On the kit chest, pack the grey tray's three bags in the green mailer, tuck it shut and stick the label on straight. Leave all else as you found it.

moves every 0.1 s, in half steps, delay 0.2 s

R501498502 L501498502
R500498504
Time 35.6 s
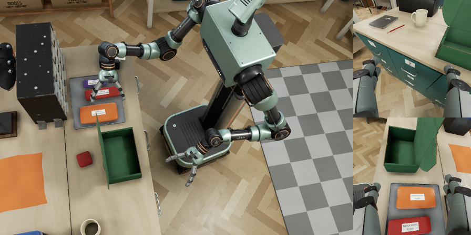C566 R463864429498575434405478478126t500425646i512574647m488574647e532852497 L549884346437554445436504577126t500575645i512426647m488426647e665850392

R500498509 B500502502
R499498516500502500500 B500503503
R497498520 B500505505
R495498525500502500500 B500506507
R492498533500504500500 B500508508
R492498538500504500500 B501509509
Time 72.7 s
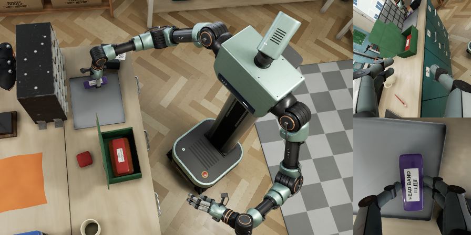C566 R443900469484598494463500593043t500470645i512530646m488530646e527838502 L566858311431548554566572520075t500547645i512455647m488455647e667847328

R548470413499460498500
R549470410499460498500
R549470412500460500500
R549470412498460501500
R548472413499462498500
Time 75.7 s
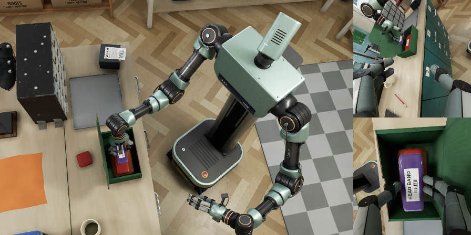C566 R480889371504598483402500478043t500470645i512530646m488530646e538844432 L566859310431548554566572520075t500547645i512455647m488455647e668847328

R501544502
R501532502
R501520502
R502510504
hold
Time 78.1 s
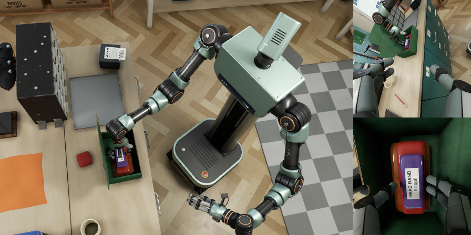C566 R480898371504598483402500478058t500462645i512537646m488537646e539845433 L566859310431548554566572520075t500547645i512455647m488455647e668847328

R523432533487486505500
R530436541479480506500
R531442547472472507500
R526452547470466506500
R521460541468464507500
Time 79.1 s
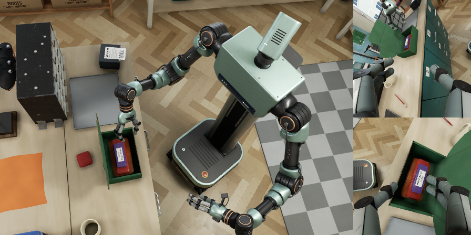C566 R490871387509582444424469443058t500462645i512537646m488537646e539856471 L566859311431548554566572520075t500547645i512455647m488455647e667847328

R511470530463462510500
R510472529464464509500
R511470526466464508500
R509474522471468508500
R507478519474474506500
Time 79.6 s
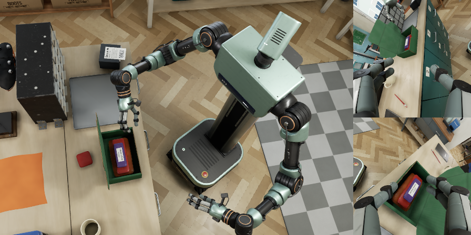C566 R493863395526561425451441436058t500462645i512537646m488537646e534849491 L566858311431548554566572520075t500547645i512455647m488455647e667847328

R506484512482482505500
R505490509488488504500
R505494504494494501500
hold
hold
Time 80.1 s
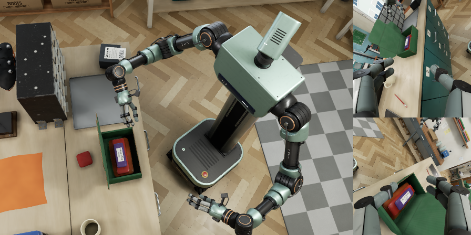C566 R495858398538548421466428440058t500462645i512537646m488537646e533847494 L566858311431548554566572520075t500547645i512455647m488455647e667847328

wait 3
R502498504
hold
hold
R501500502
hold
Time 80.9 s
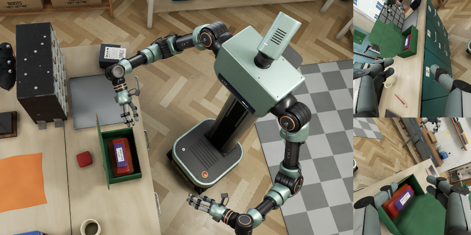C566 R495858399538548421466428440058t500462645i512537646m488537646e533847495 L566858311431548554566572520075t500547645i512455647m488455647e667847328

B500500499
B502503492
B506509478
B510515462
B514521448
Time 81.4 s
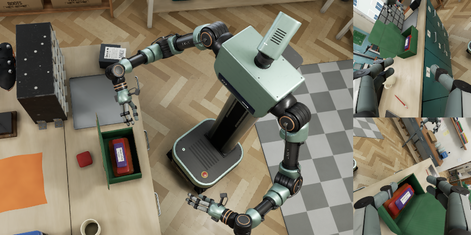C566 R494859401536548420465428441058t500462645i512537646m488537646e535847495 L563858311432548556566573518075t500547645i512455647m488455647e664847325

B517524440
B520526433
B521527429
R502498504 B520527430
B518525436
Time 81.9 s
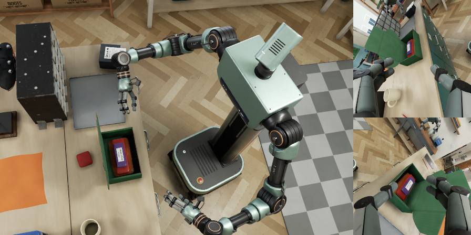C566 R490859417516548414452428451058t500462645i512537646m488537646e551847499 L536859313447548570569572502075t500547645i512455647m488455647e638847304

B515521445
B511516458
B508511470
B504505486
hold
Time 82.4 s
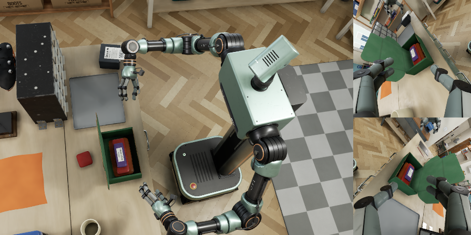C566 R489858430500548412443428460058t500462645i512537646m488537646e565847501 L515859320461548579568572489075t500547645i512455647m488455647e614847291

hold
hold
hold
hold
R488494486t500497500i500503500m500503500 L484494504
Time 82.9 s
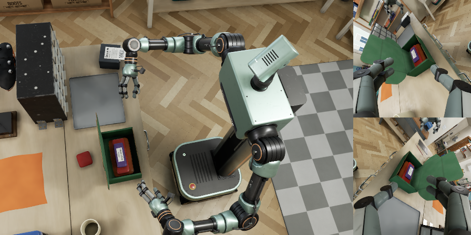C566 R489858431499548412443428461058t500462645i512537646m488537646e566847501 L514858321462548579568572489075t500547645i512455647m488455647e613847291

R473486473500498504500t500492500i500509500m500508500 L464486509499502503500
R450478456499498507500i500508500 L437478517498502505500
R432474442499498507500 L417474522497502508500
R426470434499496507500 L407470525496502509500
R424468431500496509500 L404468527496502509500
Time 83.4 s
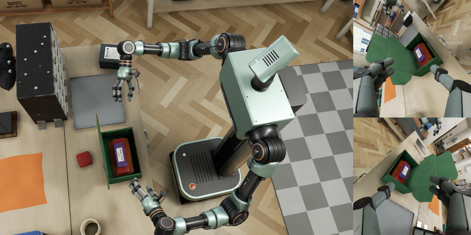C566 R479855422499547412446425461073t500454645i512544646m488544646e555849487 L501855324461547579565575487075t500547645i512455647m488455647e598849299

R427466432499498512500 L405468526497502508500
R431468434499498512500 L410468526497502508500
R438474435501498511500 L417472527497502511500
R447484440501498511500 L427484528494502510500
R468502447503496514500 L449504533490504512500
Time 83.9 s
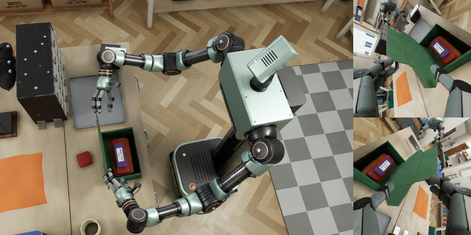C566 R458847403498547412455421459074t500454645i512545646m488545646e537839464 L475847331460546579559579484075t500547645i512455647m488455647e572840310

R491518455506494517500 L473520534487504514500
R503522471507494523500 L489522528482506518500
R507516483508492529500 L498516519480508522500
R507510492513490534500 L503508510474510524500
R505504497516490537500 L505504504468512525500
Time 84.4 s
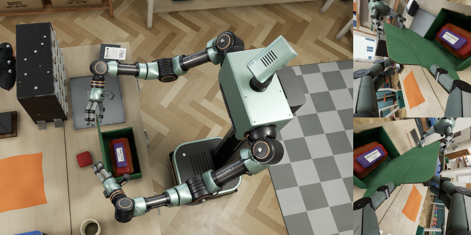C566 R454851393494551414473416452074t500454645i512545646m488545646e535838455 L466851338457550575545584469075t500547645i512455647m488455647e566838318

R508504498519488537500 L507502505465512524500
R511504499519488537500 L509506509467512523500
R511508499515486537500 L510510506470514529500
R511510499509482540500 L510510506473516532500
R512514501507482541500 L510514506474518533500i500502500
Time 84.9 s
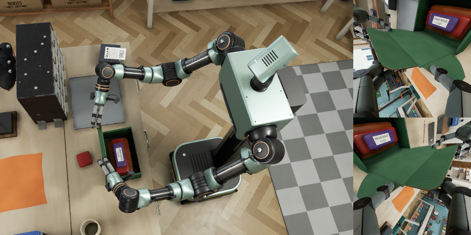C566 R455853392484560422508422438075t500454645i512547646m488545646e539842453 L468853340452560564520578441075t500546645i512453647m488455647e569843322

R513516503509486540500t500498501i500498501 L511516503473516532500t500501501i500503500
R513520504517490538500i500497501 L514518502469510527500
R514520506524496537500 L515520499464504523500i500504500
R510518511529502535500i500495500 L514520493460496518500i500505500
R505514515530508532500i500498500 L512514487459492516500t500499500i500504501m500502500
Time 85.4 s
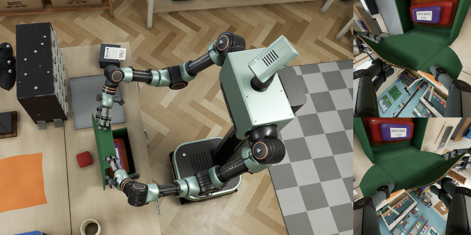C566 R458857394470562428541440431077t500453646i512549647m488545646e548850452 L471857340442562553493561421076t500546646i512451646m488455647e577850327

R499504516530510532500t500504499i500496500m500497500 L508504485458492515500t500495500i500507501m500505500
R498496514530508532500t500508499i500493500m500494500 L504498487458492515500t500491499i500510500m500507500
R497492511527500531500t500511499i500489500m500492500 L502494490462500517500t500491499i500511500m500506500
R494494505522490529500t500507499m500495500 L498494492468510516500t500497500m500502500
R491496500509478522500t500493500i500498500m500506500 L492498493481522516500t500508500i500502500m500494500
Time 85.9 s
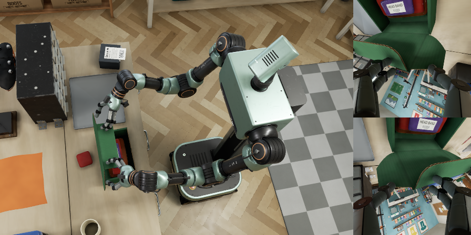C566 R458858398448567447550474418066t500460645i512547647m488540646e558855444 L472858336430566525491527404065t500538645i512453647m488461647e582855338

R487502496498468514500 L487504496494532514500
R485508497489466505500 L485510497507534510500
R486512498479470495500 L487514496521528505500
R493516504472484485500 L495518494531516500500
R500518509472498481500 L504520494535502493500
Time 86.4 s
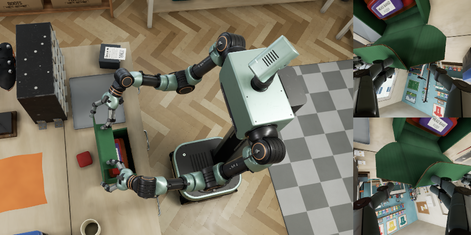C566 R455859397457559432572477434075t500454645i512546646m488545646e553853453 L469859336431558542465523409075t500546645i512453646m488455647e582854328

R506516508478506482500 L509516495529494492500i500503500
R509512504485508488500 L510512497520492494500
R507506501492506493500i500497500 L506508499510496497500i500505500
R502502499498502496500i500496500 L502504499504498498500
L500502500i500506501
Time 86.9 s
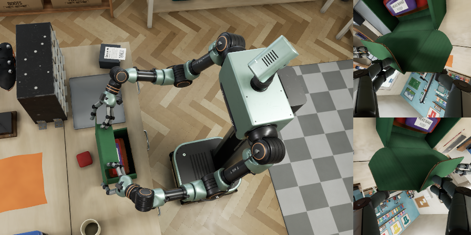C566 R455862398462551422566456439076t500453645i512548646m488545646e553853458 L470862335432551553467544416076t500546645i512451646m488455647e584854323

Ri500495500 Li500507501
hold
Lt500501500i500508500
Rt500500501i500495501
R498500501i500495501 L497500499i500508500
R493500499i500494500 L493502499i500508500
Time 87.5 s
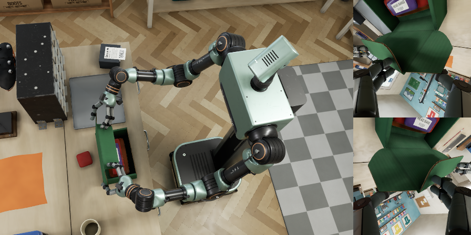C566 R455862398463551422566455439076t500453645i512547646m488545646e552853458 L470862335432551553467544416076t500547645i512453647m488455647e584854323

R483500497503498501500t500501500i500494500 L486502498i500509500
R478500496 L479502499499500498500
R479500497 L479500499t500499501
R484500499 L484500499
R492498502 L493500499
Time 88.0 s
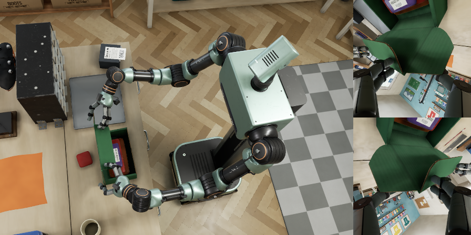C566 R451862397464552423566456439075t500454646i512546647m488545646e548850457 L466862335433551553467544416075t500547645i512456647m488455647e580851323

Lt500499500
hold
Rt500500499 Li500504500
Rt500499499i500497499m500497500 Lt500501500m500502500
R501500502500498500500i500499500m500494501 L502500499500500500500i500501500m500505500
R499500503497496499500t500499500i500501500 L501500497503502501500
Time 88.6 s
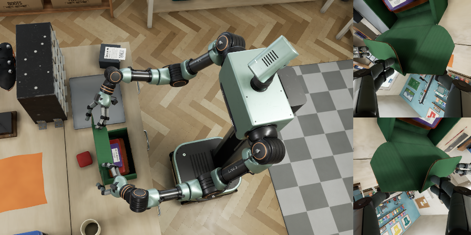C566 R450862397463552423566456439075t500454645i512545647m488545646e547850457 L465862335433551553467544416074t500547646i512456647m488455647e579851323

R498500505493492499500t500507500i500495500m500497500 L499502494507506501500t500497500i500503500m500501500
R497500508490490498500 L499502489510510502500t500494500i500506500m500502500
R497500508491494496500t500507500i500493500m500498500 L501502488510508502500
R501500506493500495500t500505500i500492500m500497500 L504502491509502500500t500495500i500508500m500503500
R510502502497512495500t500505500i500492500m500496500 L511502499504488495500t500496499i500509499m500503499
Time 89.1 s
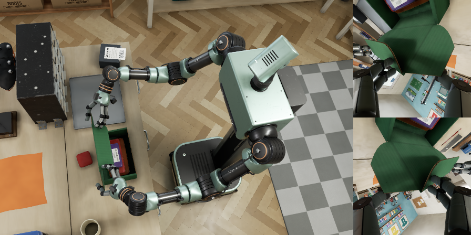C566 R449863398469548418569452446067t500458645i512545647m488540647e545847459 L464863333435548559463548421070t500544646i512455647m488459647e578849320

R520504499504524494500t500504500i500491500m500496500 L518502509500476491500t500496499i500509499m500504499
R528504493508532494500t500504500m500496500 L521502519497468490500t500496499i500509499m500504499
R529504487508538494500t500505499i500492499m500496499 L521504523497462490500t500495499i500509500m500505500
R528506479505536493500t500506499i500493499m500495499 L515506530500464491500t500493499i500507500m500505500
R527508473501528493500i500497500 L511508535503472492500t500493499m500505500
